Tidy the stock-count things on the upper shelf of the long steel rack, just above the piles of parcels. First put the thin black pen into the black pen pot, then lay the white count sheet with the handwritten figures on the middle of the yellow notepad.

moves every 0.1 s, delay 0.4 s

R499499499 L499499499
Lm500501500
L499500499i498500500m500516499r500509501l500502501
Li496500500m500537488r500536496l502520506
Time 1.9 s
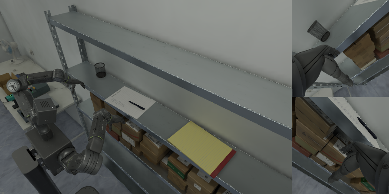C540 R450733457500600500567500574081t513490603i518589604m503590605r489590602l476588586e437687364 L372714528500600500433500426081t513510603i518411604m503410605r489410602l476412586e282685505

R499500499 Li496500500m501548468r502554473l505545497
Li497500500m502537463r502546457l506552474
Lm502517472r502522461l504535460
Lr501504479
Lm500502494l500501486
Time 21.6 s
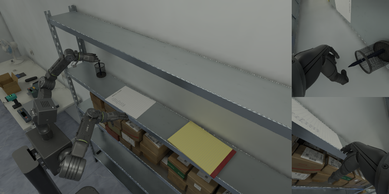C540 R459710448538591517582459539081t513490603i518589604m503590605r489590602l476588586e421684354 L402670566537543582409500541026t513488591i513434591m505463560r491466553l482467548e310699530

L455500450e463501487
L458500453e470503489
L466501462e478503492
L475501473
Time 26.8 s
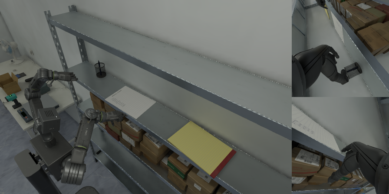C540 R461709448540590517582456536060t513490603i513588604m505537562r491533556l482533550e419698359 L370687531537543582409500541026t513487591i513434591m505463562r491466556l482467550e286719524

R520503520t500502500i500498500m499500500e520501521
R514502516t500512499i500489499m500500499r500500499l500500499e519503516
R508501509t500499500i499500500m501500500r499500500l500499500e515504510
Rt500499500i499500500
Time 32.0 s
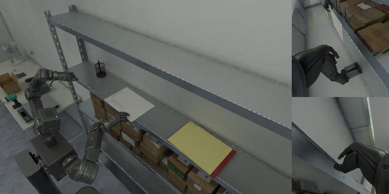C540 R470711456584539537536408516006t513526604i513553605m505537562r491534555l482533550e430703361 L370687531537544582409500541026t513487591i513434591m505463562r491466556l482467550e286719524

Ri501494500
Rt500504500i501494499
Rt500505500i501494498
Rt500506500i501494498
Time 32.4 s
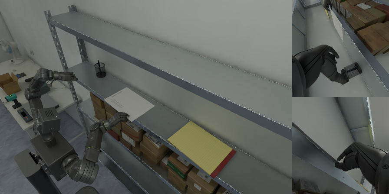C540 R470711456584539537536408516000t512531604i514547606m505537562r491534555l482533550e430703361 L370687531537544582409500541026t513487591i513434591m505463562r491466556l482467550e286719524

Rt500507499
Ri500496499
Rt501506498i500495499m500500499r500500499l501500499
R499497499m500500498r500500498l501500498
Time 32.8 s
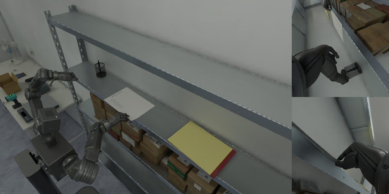C540 R470711456584539537536408516000t512533605i514544606m505537562r491534555l482533550e430703361 L370687531537544582409500541026t513487591i513434591m505463562r491466556l482467550e286719524

R499488498
R501480498501500498500m500500498r500500498l500500498
R505473496502501495500
R509470494504501491500
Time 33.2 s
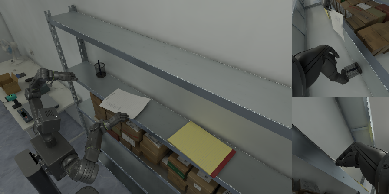C540 R470711456584539537536408516000t511534606i514544606m505537562r491534555l482533550e430703361 L370687531537544582409500541026t513487591i513434591m505463562r491466556l482467550e286719524

R513468493505502487500m500500499
R515468492506502485500
R516469492506502485500
R514472492505501486500
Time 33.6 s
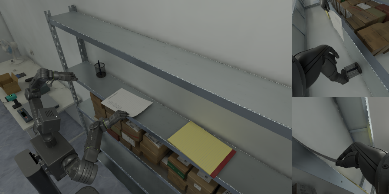C540 R471704455586536537533407515000t511534605i514544606m505537560r492534553l482533548e430703359 L370687531537544582409500541026t513487591i513434591m505463562r491466556l482467550e286719524

R511477494504501489500
R507483495503501491500
Rt502506498
hold
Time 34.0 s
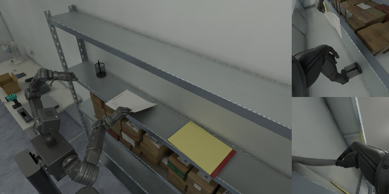C540 R477693453591519537518402508000t511534605i514544606m505537559r492534553l482533548e432705358 L371687531537544582409500541026t513487591i513434591m505463562r491466556l482467550e286719524

hold
hold
hold
R499499499
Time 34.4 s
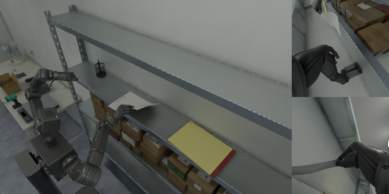C540 R480687452593510537509400505000t511534605i514544606m505537559r492534553l482533548e433706358 L371687531537544582409500541026t513487591i513434591m505463562r491466556l482467550e286719524

hold
hold
R499499499
hold
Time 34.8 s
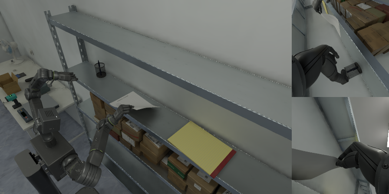C540 R480687452593509537508400505000t511534605i514544606m505537559r492534553l482533548e433706358 L371687531537544582409500541026t513487591i513434591m505463562r491466556l482467550e286719524

hold
hold
hold
hold
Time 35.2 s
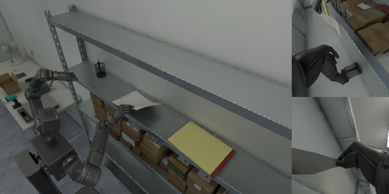C540 R480687452593509537508400505000t511534605i514544606m505537559r492534553l482533548e433706358 L370687531537544582409500541026t513487591i513434591m505463562r491466556l482467550e286719524

hold
hold
hold
hold
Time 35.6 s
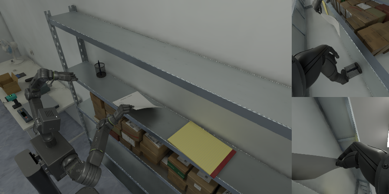C540 R480687452593509537508400505000t511534605i514544606m505537559r492534553l482533548e433706358 L370687531537544582409500541026t513487591i513434591m505463562r491466556l482467550e286719524

hold
hold
hold
hold
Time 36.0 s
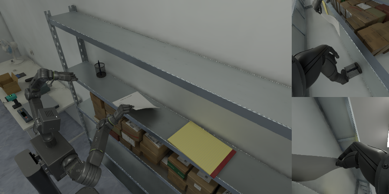C540 R480687452593509537508400505000t511534605i514544606m505537559r492534553l482533548e433706358 L371687531537544582409500541026t513487591i513434591m505463562r491466556l482467550e286719524

hold
hold
hold
hold
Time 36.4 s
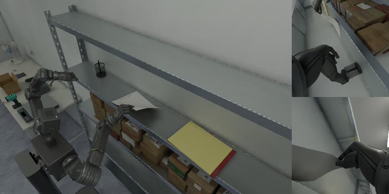C540 R480687452593509537508400505000t511534605i514544606m505537559r492534553l482533548e433706358 L370687531537544582409500541026t513487591i513434591m505463562r491466556l482467550e286719524

hold
R499499499
hold
hold
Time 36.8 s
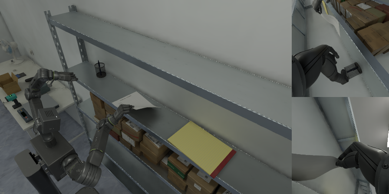C540 R480687452593509537508400505000t511534605i514544606m505537559r492534553l482533548e433706358 L370687531537544582409500541026t513487591i513434591m505463562r491466556l482467550e286719524

hold
hold
hold
hold
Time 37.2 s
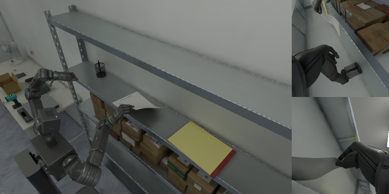C540 R480687452593509537508400505000t511534605i514544606m505537559r492534553l482533548e433706359 L370687531537544582409500541026t513487591i513434591m505463562r491466556l482467550e286719524

hold
hold
hold
hold
